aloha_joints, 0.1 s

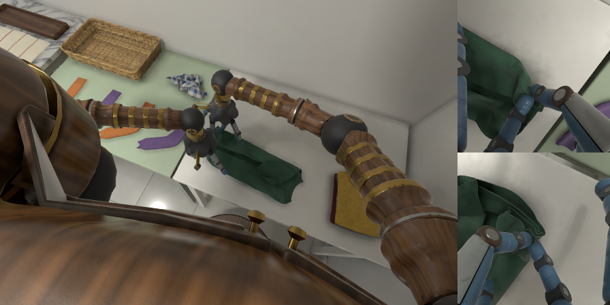R joints -7 56 -87 70 60 -81 101, 551 243 60, -6 1 -100, 92 -39 -6, 0, tips 0 -18 177, 115 0 177, 0 2 179, -116 0 177. L joints 78 64 -132 129 40 -77 43, 405 267 60, 7 -1 -100, -92 39 -6, 0, tips 0 5 179, 126 0 173, 0 -14 177, -115 0 177. Torso joints 495. Base. Camera 92 27 916, 38 15 -91, 37 -93 0
[1.368, 1.122, -2.296, 2.249, 0.697, -1.340, 0.745, 0.00, 0.000, 0.005, 0.179, 0.126, 0.000, 0.173, 0.000, -0.014, 0.177, -0.115, 0.000, 0.177, -0.125, 0.986, -1.514, 1.215, 1.055, -1.418, 1.763, 0.00, 0.000, -0.018, 0.177, 0.115, 0.000, 0.177, 0.000, 0.002, 0.179, -0.116, 0.000, 0.177, 0.495, 0.000, 0.000, 0.000]

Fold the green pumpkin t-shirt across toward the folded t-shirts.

[1.338, 1.111, -2.267, 2.298, 0.708, -1.404, 0.790, 0.00, 0.000, -0.020, 0.161, 0.129, 0.000, 0.171, 0.000, 0.017, 0.155, -0.115, 0.000, 0.177, -0.059, 1.005, -1.541, 1.310, 1.072, -1.455, 1.790, 0.00, 0.000, 0.003, 0.164, 0.115, 0.000, 0.177, 0.000, -0.031, 0.153, -0.116, 0.000, 0.177, 0.494, 0.000, 0.000, 0.000]
